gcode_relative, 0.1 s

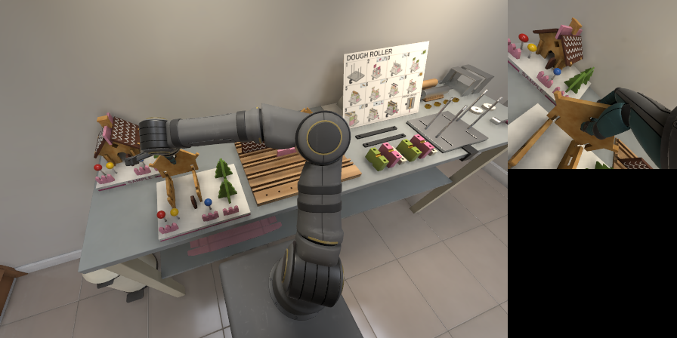R 468 242 1004, 3 3 -100, 100 -1 3, 3, tips 13 31 104, 17 46 106, 3 47 105. Base. Head -18 52. Camera 11 136 1468, 59 -19 -79, -31 -95 0

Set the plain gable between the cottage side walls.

G91 G1 X-0.1 Y-0.4 Z-3.1 A0.0 B0.0 C0.0 S0.6
